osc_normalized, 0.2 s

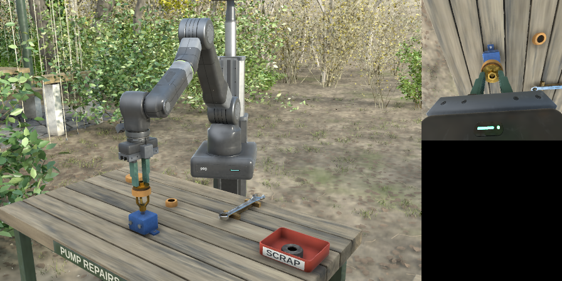R 653 -168 158, 0 0 -100, -87 50 0, 29. Base. Camera 1723 226 570, -95 -16 -25, -17 99 -1

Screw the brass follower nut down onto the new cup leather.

[-0.002, 0.002, 0.001, -0.002, -0.003, 0.681, 0.46, 0.000, 0.000, 0.000]
